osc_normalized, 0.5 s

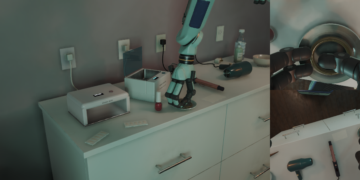R 531 27 419, 0 0 -100, 0 100 0, 152, tips 0 -92 177, 15 90 178, -15 90 178. L 579 395 12, -6 13 -99, 46 -88 -14, 9, tips 0 17 159, 15 -14 159, -15 -15 159. Camera -333 818 457, 91 -23 -35, -26 -97 -3

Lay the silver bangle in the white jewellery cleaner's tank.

[0.000, 0.000, 0.000, 0.000, 0.000, 0.000, -1.00, 0.000, 0.000, 0.000, 0.000, 0.000, 0.000, 0.000, 0.000, 0.000, 0.007, 0.017, 0.019, 0.042, 0.029, 0.007, 0.86, 0.000, 0.000, 0.000, 0.000, 0.000, 0.000, 0.000, -0.007, 0.004]
